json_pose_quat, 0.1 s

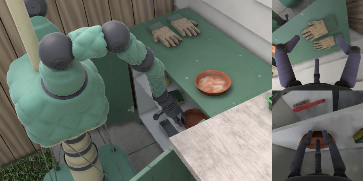R 531 -104 480, 39 -11 -91, -20 96 -20, 33. L 605 210 1028, 0 0 -100, 0 100 0, 102. Camera -53 -1049 1723, 26 69 -67, 89 -44 -11
{"right": {"position": [0.531, -0.104, 0.480], "rotation": [0.193, -0.118, 0.971, -0.082], "gripper": 0.033}, "left": {"position": [0.605, 0.210, 1.028], "rotation": [0.001, 0.000, -1.000, 0.000], "gripper": 0.102}}

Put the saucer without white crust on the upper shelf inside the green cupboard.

{"right": {"position": [0.505, -0.101, 0.513], "rotation": [0.192, -0.118, 0.971, -0.082], "gripper": 0.073}}
